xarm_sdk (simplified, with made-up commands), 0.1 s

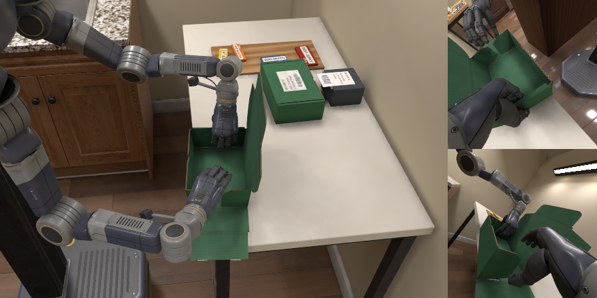R 511 -189 79, 32 59 -74, 36 65 67, 80, tips 15 0 125, 21 94 126, 4 95 125, -13 95 122, -28 96 106. L 553 46 31, -7 25 -97, 14 96 23, 4, tips 16 -37 123, 21 -56 124, 4 -57 124, -12 -56 121, -27 -57 109. Base. Camera 456 -930 973, 9 70 -71, 99 -12 0
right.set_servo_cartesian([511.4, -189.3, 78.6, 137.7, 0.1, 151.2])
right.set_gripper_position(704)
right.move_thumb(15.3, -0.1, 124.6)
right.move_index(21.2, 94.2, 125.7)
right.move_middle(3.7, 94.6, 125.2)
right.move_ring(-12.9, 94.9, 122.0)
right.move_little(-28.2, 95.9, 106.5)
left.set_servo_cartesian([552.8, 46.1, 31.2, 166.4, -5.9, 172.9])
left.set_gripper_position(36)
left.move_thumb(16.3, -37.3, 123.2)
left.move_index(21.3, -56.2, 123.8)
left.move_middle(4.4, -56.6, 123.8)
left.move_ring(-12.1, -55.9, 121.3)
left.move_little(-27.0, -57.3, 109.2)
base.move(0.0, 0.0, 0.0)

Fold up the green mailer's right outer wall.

right.set_servo_cartesian([481.4, -229.8, 80.3, 136.5, 0.1, 133.4])
right.set_gripper_position(707)
right.move_thumb(15.5, 0.0, 124.6)
right.move_index(21.2, 94.3, 125.7)
right.move_middle(3.7, 94.8, 125.2)
right.move_ring(-12.9, 95.1, 122.0)
right.move_little(-27.8, 95.2, 107.0)
left.set_servo_cartesian([552.2, 46.1, 22.3, 166.2, -6.1, 172.9])
left.set_gripper_position(0)
left.move_thumb(19.3, -67.5, 108.3)
left.move_index(20.2, -43.2, 118.7)
left.move_middle(4.6, -49.7, 120.8)
left.move_ring(-11.7, -52.8, 120.3)
left.move_little(-27.0, -57.2, 109.3)
